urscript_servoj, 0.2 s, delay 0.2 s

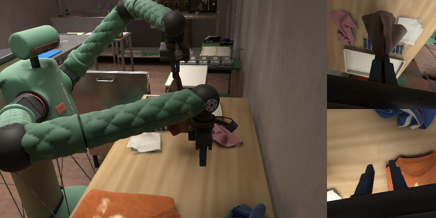R joints 121 55 -114 86 106 -93 28, 837 -477 213, 0 0 -100, -1 -100 0, 30. L joints 133 3 -112 76 -50 97 -28, 739 -159 382, 0 21 -98, -100 1 0, 3. Torso joints 505. Base. Camera 799 -1164 746, -10 88 -46, 99 9 -4
servoj([2.1079, 0.9668, -1.9892, 1.4984, 1.8509, -1.6176, 0.4841]) # right
rq_move(185) # right
servoj([2.3295, 0.0488, -1.9507, 1.3221, -0.8663, 1.6910, -0.4841]) # left
rq_move(249) # left
set_torso([0.505])
set_base([0.000, 0.000, 0.0000])

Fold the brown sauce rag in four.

rq_move(243) # left
set_base([0.000, 0.000, 0.0001])
